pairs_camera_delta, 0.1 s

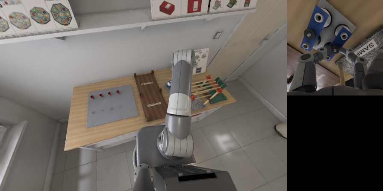R 389 -127 1053, 0 54 84, 83 47 -30, 22, tips 0 -24 175, 30 126 156, 0 22 177, -30 128 154. Base. Head -5 57. Camera 923, 0 -54 -84

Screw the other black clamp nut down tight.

position x=+1 y=-1 z=-3 rotation rx=+0.0 ry=-0.2 rz=-0.4 grip=-14 thumb thumb_x=+0 thumb_y=+7 thumb_z=-2 index index_x=+0 index_y=+0 index_z=+0 middle middle_x=+0 middle_y=-11 middle_z=-3 ring ring_x=+0 ring_y=+0 ring_z=+1 | base forward=+0 left=+0 turn_left=+0.0 | head pan=+0.1 tilt=+0.0
